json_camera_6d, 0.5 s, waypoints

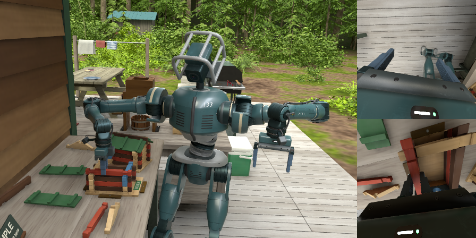R -327 228 1348, -3 96 29, 3 -28 96, 18. L 347 176 1146, -4 96 29, -96 -12 26, 110. Base. Camera 722, 4 -96 -29
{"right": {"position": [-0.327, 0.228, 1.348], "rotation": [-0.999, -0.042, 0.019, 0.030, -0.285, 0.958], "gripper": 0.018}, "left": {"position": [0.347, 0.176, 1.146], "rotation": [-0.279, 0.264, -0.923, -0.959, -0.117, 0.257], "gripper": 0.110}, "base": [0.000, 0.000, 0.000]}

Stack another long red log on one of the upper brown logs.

{"right": {"position": [-0.326, 0.234, 1.350], "rotation": [-0.999, -0.042, 0.019, 0.030, -0.284, 0.958], "gripper": 0.000}, "left": {"position": [0.347, 0.176, 1.146], "rotation": [-0.279, 0.264, -0.923, -0.959, -0.117, 0.257], "gripper": 0.110}, "base": [0.000, 0.000, 0.000]}
